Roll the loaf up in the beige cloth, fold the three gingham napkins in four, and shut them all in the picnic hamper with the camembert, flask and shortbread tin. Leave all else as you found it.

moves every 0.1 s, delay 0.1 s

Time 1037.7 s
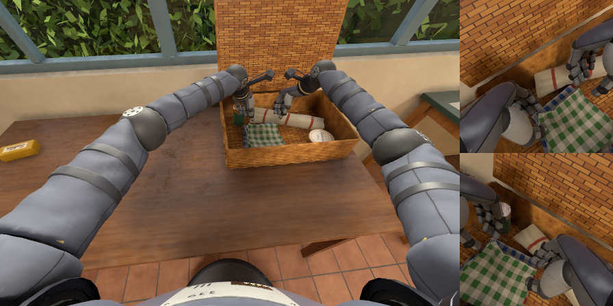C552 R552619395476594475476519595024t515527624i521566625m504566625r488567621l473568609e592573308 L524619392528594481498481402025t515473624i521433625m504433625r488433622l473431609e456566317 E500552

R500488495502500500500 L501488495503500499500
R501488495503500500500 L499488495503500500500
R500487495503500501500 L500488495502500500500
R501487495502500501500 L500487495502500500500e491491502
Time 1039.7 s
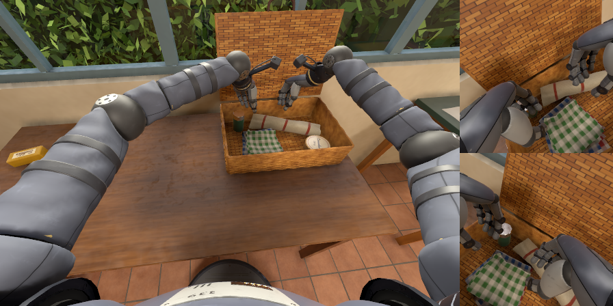C552 R553605391474595483476511596024t515527624i521566625m504566625r488567621l473568609e602571303 L524604388529595489497489401025t515473624i521433625m504433625r487433622l473431609e446561318 E500552

R499483499e500483500 L500483500e500482500
R499482499e500483500 L500482500e500483500
R500483500e500483500 L500483500e500483500
R500484500e500483500 L500484500e500484500
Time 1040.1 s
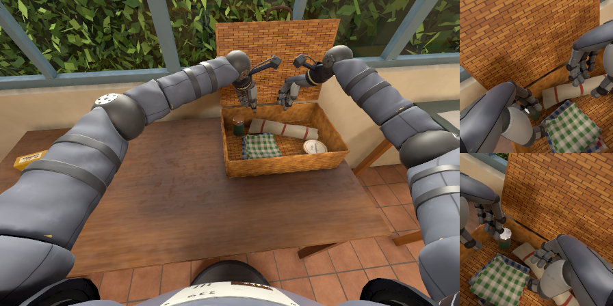C552 R552604391474595483476511596024t515527624i521566625m504566625r488567621l473568609e602570303 L524604388529595489497490401025t515473624i521433625m504433625r487433622l473431609e446560318 E500552

R500487500e500485499 L500487500e500485500
R500493500e500490499 L500493499e500490500
hold
hold
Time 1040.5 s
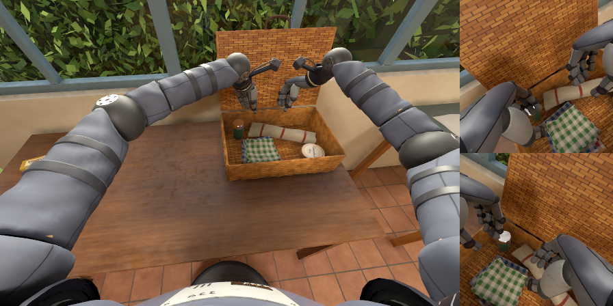C552 R553606391474595483476511596024t515527624i521566625m504566625r488567621l473568609e602570303 L524606388529595489497490401025t515473624i521433625m504433625r487433622l473431609e446560318 E500552

hold
hold
R501499498t500497500i500503500m500504500r500504500l500504500 L497500498t500503500i500497500m500498500r500497500l500497500
R504500496501502500500t500489500i500512500m500512500r500511500l500512500 L494501495501500499500
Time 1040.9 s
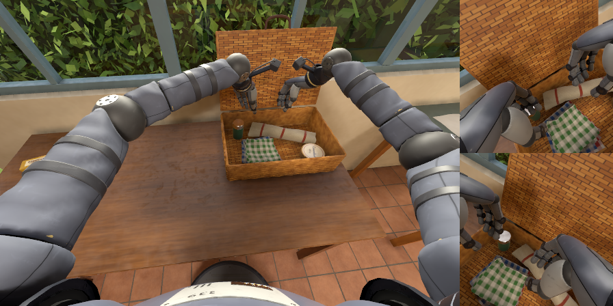C552 R552606391474595483476511596025t515527624i521566625m504566625r488567621l473569609e602570303 L524606387529595489497490401025t515473624i521433625m504433625r487433622l473431609e446560318 E500552

R509503491502506499500t500481500i500520500m500519500r500518500l500520500 L486504489503500499500
R514505486502508498500t500476500i500524500m500524500r500524500l500522498 L478506483504501498500
R518505482503510498500t500479500i500520500m500520500r500520500l500517496 L472508478505501498500
R519505480503511499500m500513500r500513500 L470508475506501498500
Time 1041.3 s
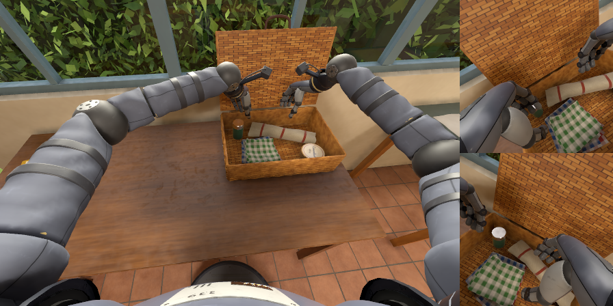C552 R556607388474596487483509598063t515509625i521587626m504586626r488586622l473589609e608571299 L519608383530595493497493400030t515475624i521430626m504431625r487430622l473428609e435563317 E500552

R520506479503511499500l500504498 L469509474506501498500
R520507480503511498500 L469509475505501497500e456507484
R520507481503511498500 L469509475505501497500
R520506481502511498500l499502499 L470509475505502498500
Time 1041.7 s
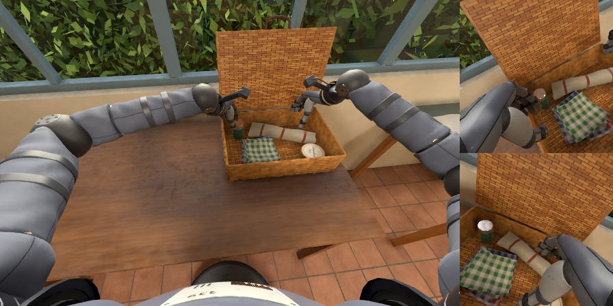C552 R566611379476597497502503600088t515496625i521598625m504598626r488599622l473596606e618573288 L504612372534594502495504400030t515476624i521430626m504431625r487430622l473428609e415567312 E500552

R520506480502511498500 L469510475505502498500
R520506480503511498500 L469509476506501498500
R520506481503511499500 L469509476506501498500
R519506481503511499500 L470509475505501498500
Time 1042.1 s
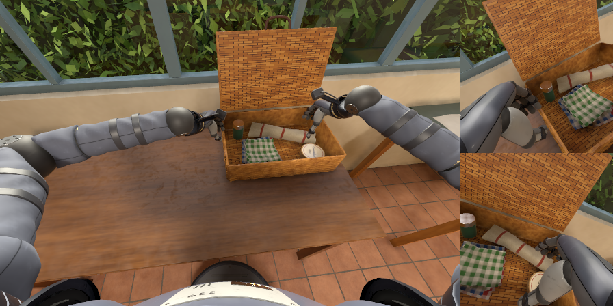C552 R575614371478598505519499598088t515495625i521598625m504598626r488599622l473596607e626573278 L491616361537592510494513401030t515476624i521430626m504431625r487430622l473428609e399571301 E500552

R519507481503511498500 L470509475505501498500e468503469
R520507481503511498500 L470510476506501497500e469502466
R520507481503511498500 L469510476506501497500
R519506480503511498500 L469510475505501498500
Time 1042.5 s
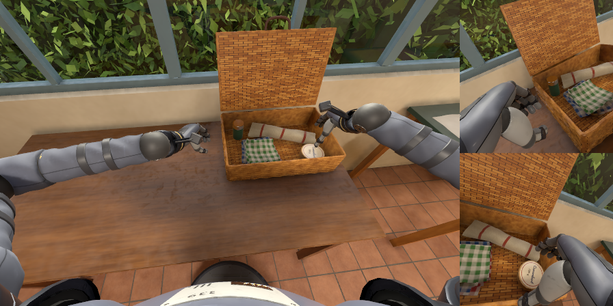C552 R584617363482597513535493594088t515495625i521598625m504598626r488599622l473596607e631572268 L478621351540590517493522403030t515476624i521430626m504431625r487430622l473428609e385574288 E500552

R519506480503512498500 L469509475505501498500
R520507481503512498500 L470509476506501498500
R518507483502510498500 L472510477505501498500
R516506485502509499500 L475509480504501498500
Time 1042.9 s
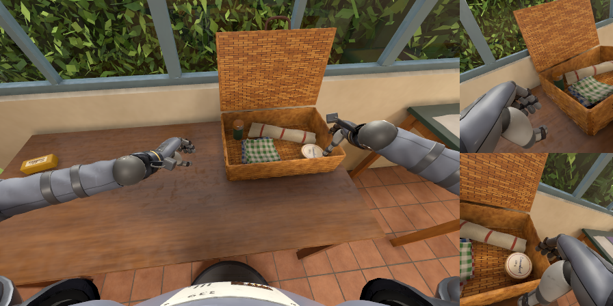C552 R592620355488597521550488586088t515496625i521598625m504598626r488599622l473596607e635569260 L465624341543587524492530405030t515476624i521430626m504431625r487430622l473428609e374574270 E500552

R511504489501506499500 L482506487503501498500
R506502494500503499500 L491503493
L497501498501500500500
R501501500500501500500
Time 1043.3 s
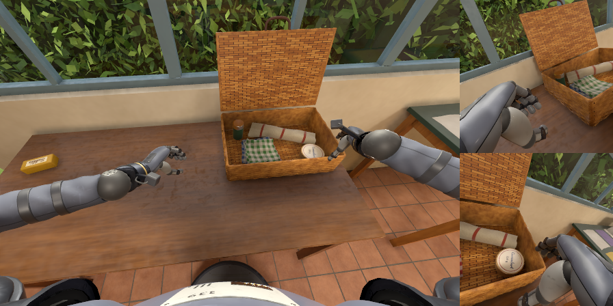C552 R597621351491597523556486581088t515496625i521598625m504598626r488599622l473596607e637567256 L459626336545585527492534406030t515476624i521430626m504431625r487430622l473428609e369572260 E500552

hold
hold
hold
hold
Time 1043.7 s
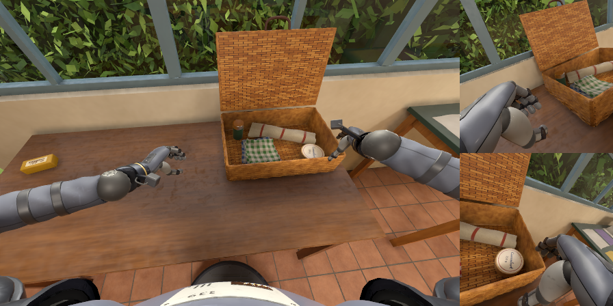C552 R597621351491597523557486581088t515496625i521598625m504598626r488599622l473596607e636567256 L459626336545585528492535406030t515476624i521430626m504431625r487430622l473428609e369572259 E500552

R499500501
hold
hold
hold
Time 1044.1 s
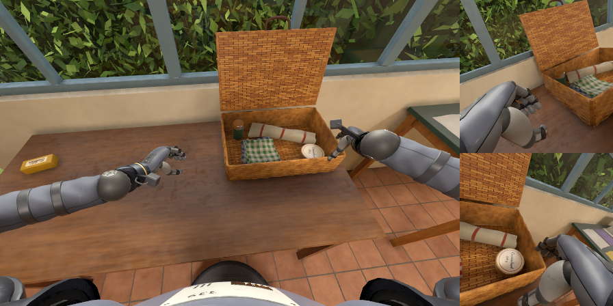C552 R596621351491597523557486581088t515496625i521598625m504598626r488599622l473596607e636568256 L459627336545585528492534406030t515476624i521430626m504431625r487430622l473428609e369572259 E500552

E491499
E468497
E435493
E406489
E392487
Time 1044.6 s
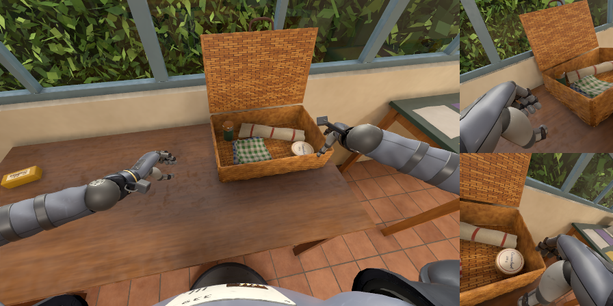C552 R582621361488597522548486587088t515496625i521598625m504598626r488599622l473596607e633568271 L447627330542585532503534406030t515476624i521430626m504431625r487430622l473428609e366572244 E494551

E397488
E422491
hold
hold
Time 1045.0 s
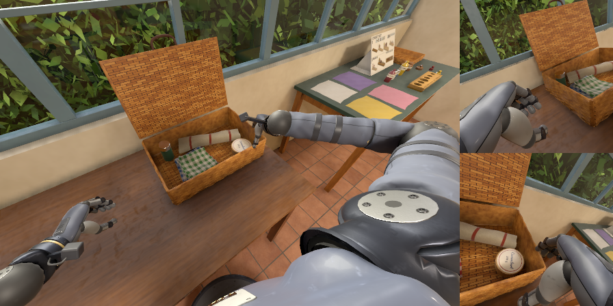C549 R521622382480597515507486599088t515496625i521598625m504598626r488599622l473596607e604569321 L411628298524585547542534416030t515476624i521430626m504431625r487430622l473428609e373573186 E469548

hold
hold
hold
hold
hold
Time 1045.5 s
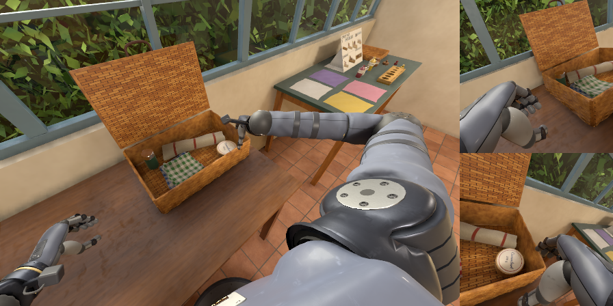C548 R510623383479597514500486599088t515496625i521598625m504598626r488599622l473596607e598569328 L406628291521585548547534419030t515476624i521430626m504431625r487430622l473428609e377574177 E465548

B500500501
B499500505
B499500512
B498500519
B498500525
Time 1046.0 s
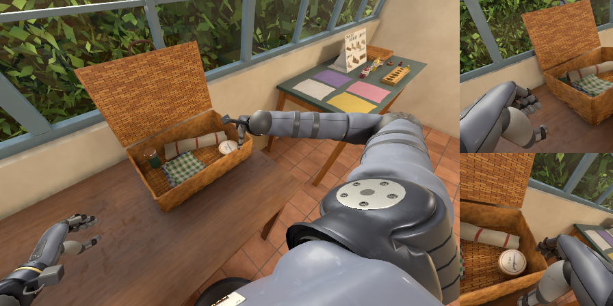C548 R510623383479597514500486599088t515496625i521598625m504598626r488599622l473596607e597569328 L406628291521585548547534419030t515476624i521430626m504431625r487430622l473428609e376574177 E465548

R499500499 B497500531
R499500499500499500500 B496500537
L500500499 B495500543
R500499500 B495500548
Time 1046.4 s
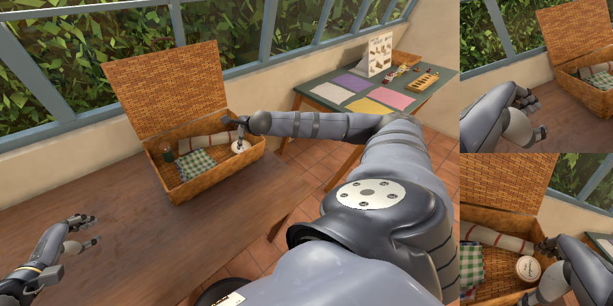C548 R510623383479597514499486599088t515496625i521598625m504598626r488599622l473596607e599569327 L406628291521585548547534419030t515476624i521430626m504431625r487430622l473428609e376574179 E465548

R499499500 B495500553
L499500499 B494500558
B493500564
B493500568
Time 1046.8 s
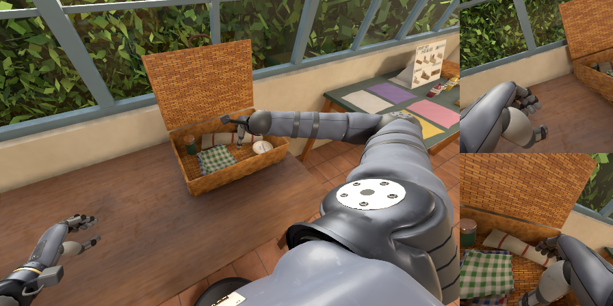C548 R510623383479597514499486599088t515496625i521598625m504598626r488599622l473596607e598569328 L406628291521585548547534419030t515476624i521430626m504431625r487430622l473428609e377573177 E465548

R500499499 B493499571
B493499575
B492499578
B492499580
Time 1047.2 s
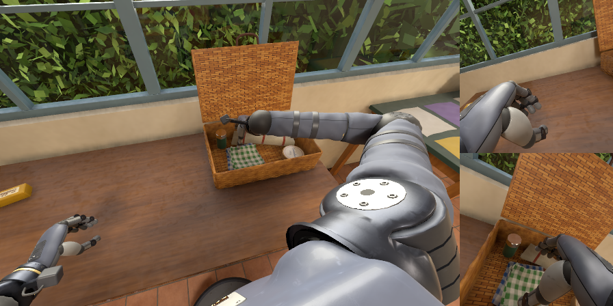C548 R510622383479597514499486599088t515496625i521598625m504598626r488599622l473596607e600569326 L406628291521585548547534419030t515476624i521430626m504431625r487430622l473428609e375573181 E465548

R500500499 B491499582
B491499584
B491499585
B491499586
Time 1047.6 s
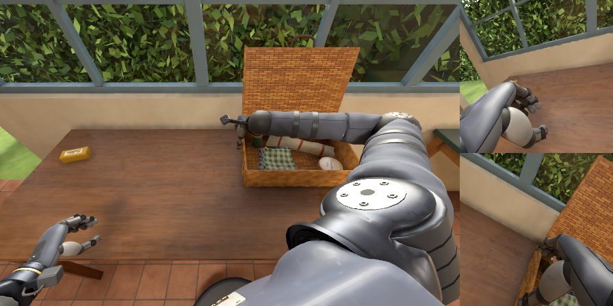C548 R509623383479597514499486599088t515496625i521598625m504598626r488599622l473596607e601569326 L406628291521585548547534419030t515476624i521430626m504431625r487430622l473428609e375573181 E465548

B491499586
B492499585
B492499584
B491499583
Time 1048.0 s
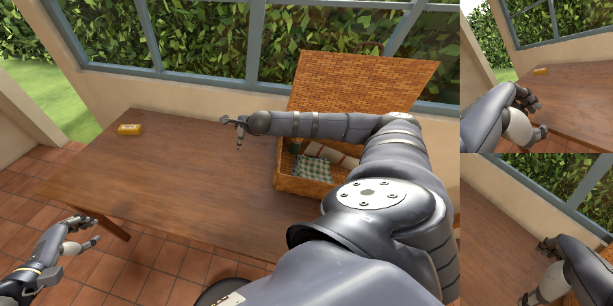C548 R509623383479597514499486599088t515496625i521598625m504598626r488599622l473596607e601569326 L406628291521585548547534419030t515476624i521430626m504431625r487430622l473428609e375573181 E465548

B491499582
B492499579
B493499576
B493499573
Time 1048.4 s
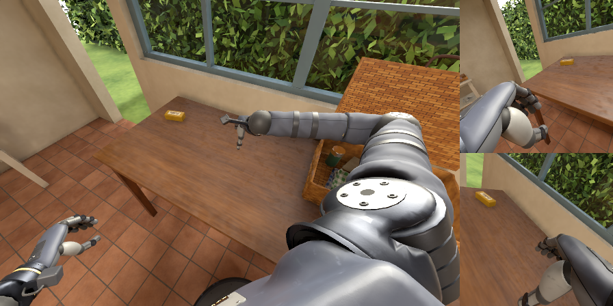C548 R509623383479597514499486599088t515496625i521598625m504598626r488599622l473596607e600569326 L406628291521585548547535419030t515476624i521430626m504431625r487430622l473428609e375573181 E465548

B493499570
B493499566
B494499561
B494499556
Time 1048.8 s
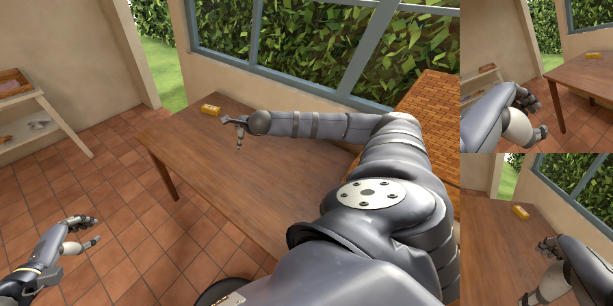C548 R509623383479597514499486599088t515496625i521598625m504598626r488599622l473596607e600569326 L406628291521585548547534419030t515476624i521430626m504431625r487430622l473428609e376573180 E465548

R501500501 B495499551
B496499546
R501500500 B496499540
L500500501 B496499534
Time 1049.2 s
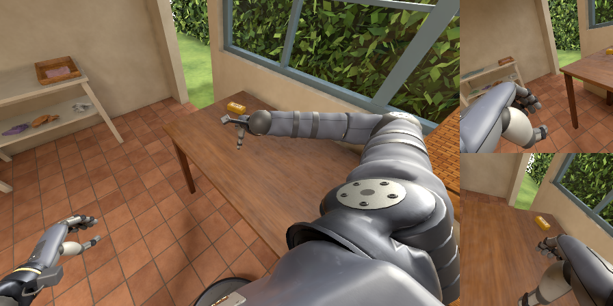C548 R510623383479597514499486599088t515496625i521598625m504598626r488599622l473596607e599569327 L406628291521585548547534419030t515476624i521430626m504431625r487430622l473428609e376573179 E465548

B497499528
R501500500 B498500522
L501500501 B499500516
R502500501 B500500510
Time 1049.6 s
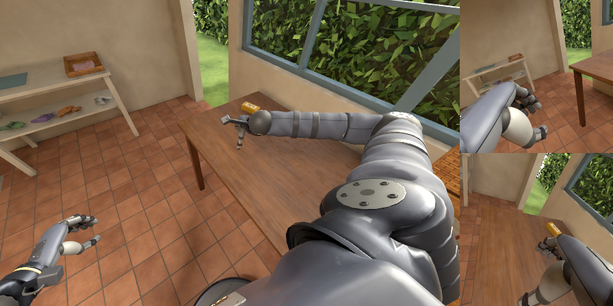C548 R510622383479597514499486599088t515495625i521598625m504598626r488599622l473596607e598569328 L406628291521585548547535419030t515476624i521430626m504431625r487430622l473428609e376574178 E465548

hold
B506500501
B515500500
B525500501
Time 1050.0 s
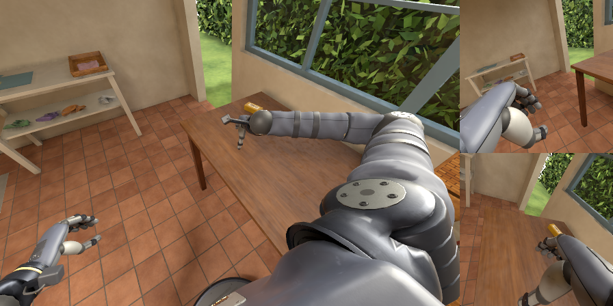C548 R510622383479597514499486599088t515495625i521598625m504598626r488599622l473596607e598569328 L406628292521585549547535419030t515476624i521430626m504431625r487430622l473428609e377574177 E465548

B534500503
B542500504
B550500503
B556500502
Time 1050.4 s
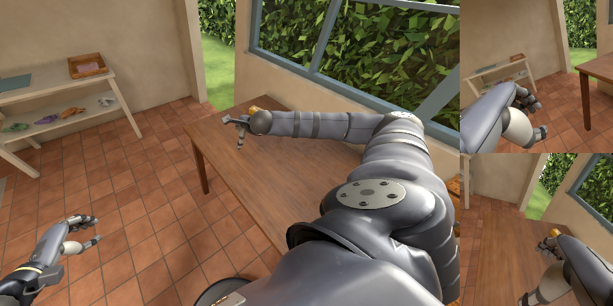C548 R510622383479597514499486599088t515495625i521598625m504598626r488599622l473596607e599569326 L406628291521585548547535419030t515476624i521430626m504431625r487430622l473428609e378574175 E465548

B561500502
R499501501 B565500502
B568500502
B570500502
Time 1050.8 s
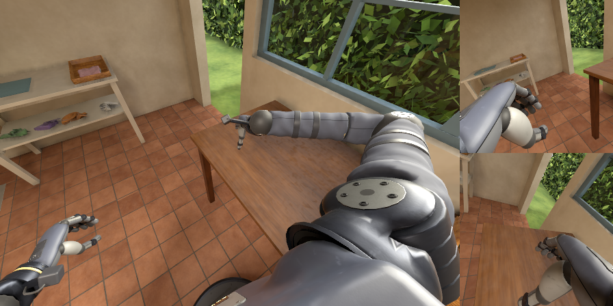C548 R510622383479597514499486599088t515495625i521598625m504598626r488599622l473596607e600569325 L406628291521585548547535419030t515476624i521430626m504431625r487430622l473428609e379574174 E465548

B570501502
B568501502
B565501500
B562500499
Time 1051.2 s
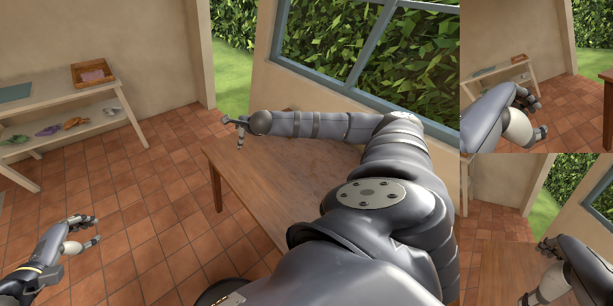C548 R510623383479597514499486599088t515496625i521598625m504598626r488599622l473596607e598569328 L406628291521585548547534419030t515476624i521430626m504431625r487430622l473428609e377574177 E465548

B557500499
B550500500
B543500500
B535500500
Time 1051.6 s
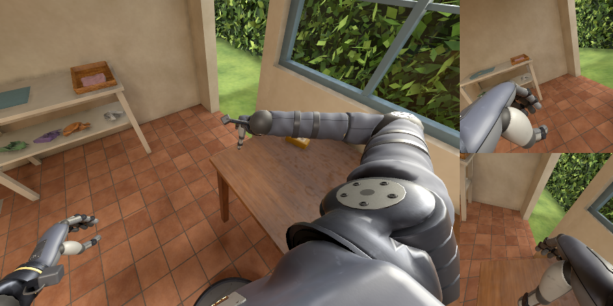C548 R510623383479597513499486599088t515496625i521598625m504598626r488599622l473596607e598569327 L406628291521585548547534419030t515476624i521430626m504431625r487430622l473428609e377574176 E465548

B526500500
B517500500
hold
hold
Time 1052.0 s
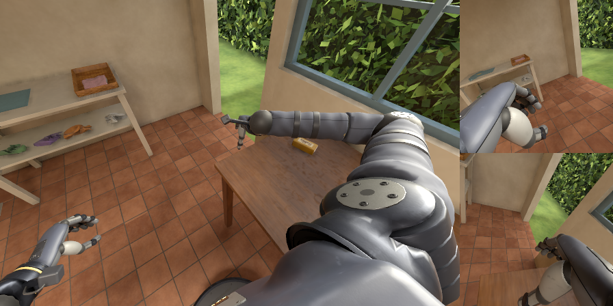C548 R510623383479597513499486599088t515496625i521598625m504598626r488599622l473596607e599569327 L406628291521585548547534419030t515476624i521430626m504431625r487430622l473428609e377574176 E465548

hold
L501499499
hold
hold
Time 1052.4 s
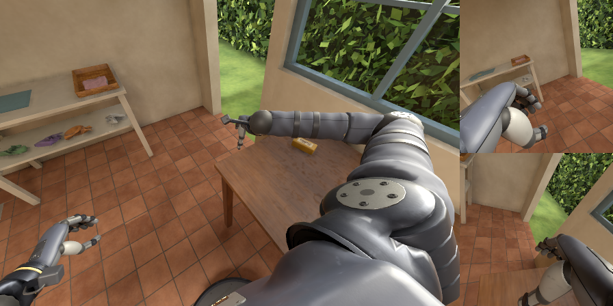C548 R510622383479597514499486599088t515496625i521598625m504598626r488599622l473596607e598569328 L406628291521585548547535419030t515476624i521430626m504431625r487430622l473428609e376574177 E465548

hold
hold
hold
hold
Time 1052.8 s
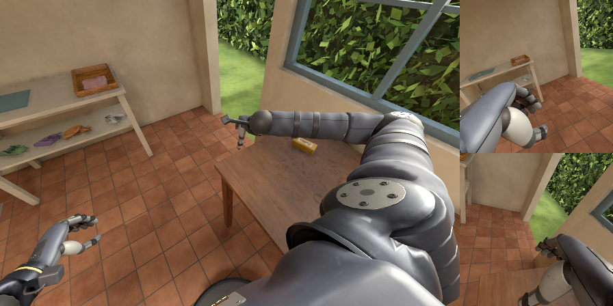C548 R510622383479597514499486599088t515496625i521598625m504598626r488599622l473596607e598569328 L406628291521585548547534419030t515476624i521430626m504431625r487430622l473428609e377574177 E465548

R502501501
R506501503500502500500
R516503506499504500500
R525504509499506499500
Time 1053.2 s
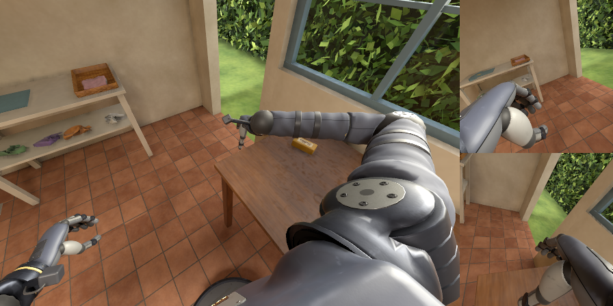C548 R512623384479597514501486599088t515495625i521598625m504598626r488599622l473596607e598568327 L406628291521585548547534419030t515476624i521430626m504431625r487430622l473428609e377574177 E465548

R531505511499507499500
R533506512499508499500
R534507513499508499500
R534506514498509499500
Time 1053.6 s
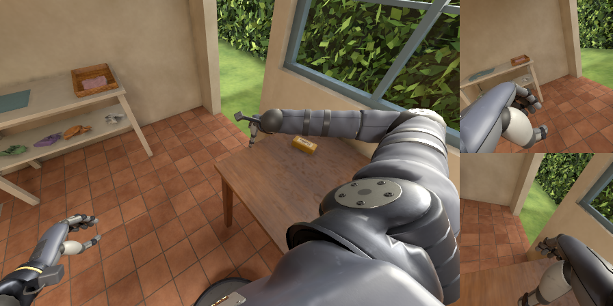C548 R525625389482597514512488599088t515495625i521598625m504598626r488599622l473596607e603564324 L406628291521585548547534419030t515476624i521430626m504431625r487430622l473428609e377574177 E465548

R534506513498509499500
R534506513499508499500
R535506513499508499500
R535507513499508499500
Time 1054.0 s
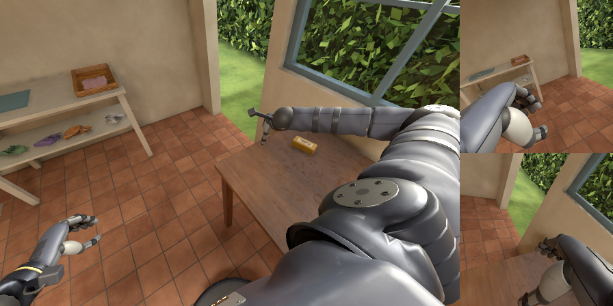C548 R540628395485598514524490597088t515495625i521598625m504598626r488599622l473596607e606560321 L406628291521585548547534419030t515476624i521430626m504431625r487430622l473428609e377574177 E465548

R534507513499509498500
R534506513498509498500
R534506513498508499500
R534506513499508499500
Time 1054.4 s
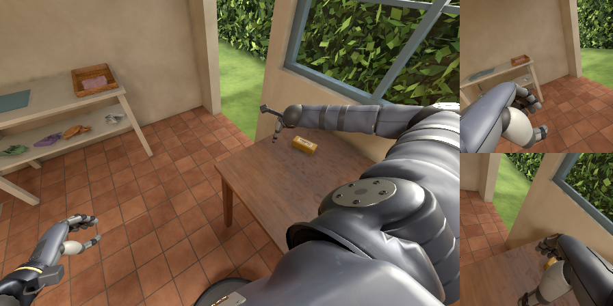C548 R555631400489598513536492593088t515496625i521598625m504598626r488599622l473596607e608558319 L406628291521585548547534419030t515476624i521430626m504431625r487430622l473428609e377574177 E465548

R534506512499508499500
R534506513499508499500
R534508513499508499500
R533510513499508499500
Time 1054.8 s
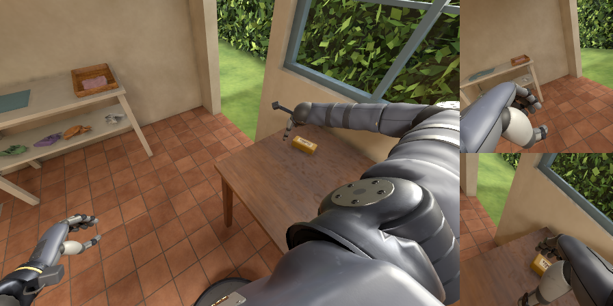C548 R570634406491599513546493588088t515496625i521598625m504598626r488599622l473596607e609557319 L406628291521585548547534419030t515476624i521430626m504431625r487430622l473428609e377574177 E465548

R531513512499508499500
R529517511498507499500
R528520511498506499500
R529520512498506499500
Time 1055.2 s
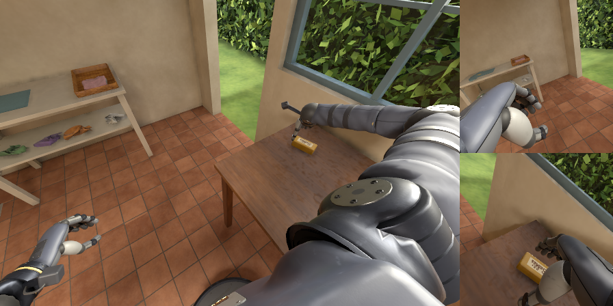C548 R583641411494599511556495583088t515496625i521598625m504598626r488599622l473596607e608559320 L406628291521585548547534419030t515476624i521430626m504431625r487430622l473428609e377574177 E465548

R529521512499506499500
R528521511499506499500
R526519510498505498500
R523516509498505499500
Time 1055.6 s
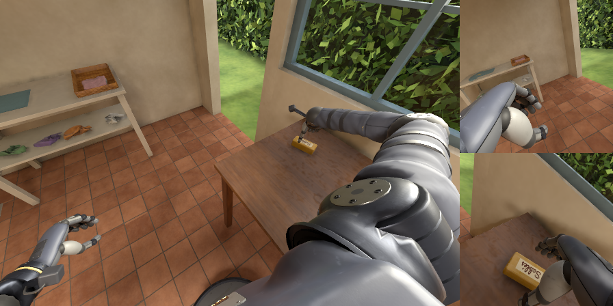C548 R596650416496600508563496578088t515496625i521598625m504598626r488599622l473596607e604566322 L406628291521585548547534419030t515476624i521430626m504431625r487430622l473428609e377574177 E465548

R516511506
R508506503500502499500e495502504
R503502501
hold
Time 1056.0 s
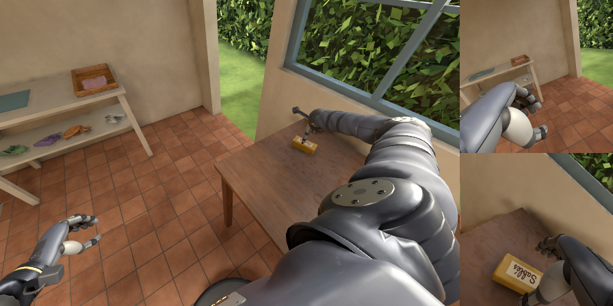C548 R602654418497600507566497575088t515496625i521598625m504598626r488599622l473596607e601570325 L406628291521585548547534419030t515476624i521430626m504431625r487430622l473428609e376574177 E465548

hold
hold
R500503500t500504500i500495500m500496500r500496500l500499501
R500507501499499500500
R501512501m500496500r500496500
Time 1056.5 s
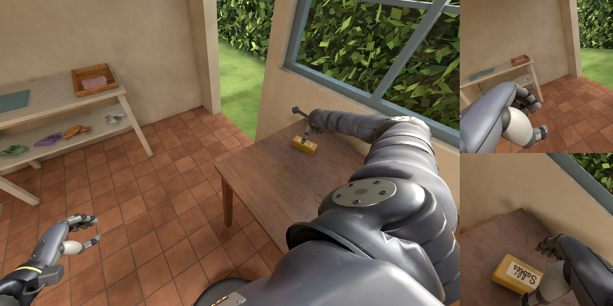C548 R602654418497600507566497575086t515497625i521597626m504598626r488598622l473596607e600570325 L406628291521585548547534419030t515476624i521430626m504431625r487430622l473428609e377574177 E465548

R501515501498499501500t500503500m500500499
R500517501t500509501i500496501m500498500
R501515502499499500500t500501500i500499500m500499500
R501514501499500500500t500498499i500501499
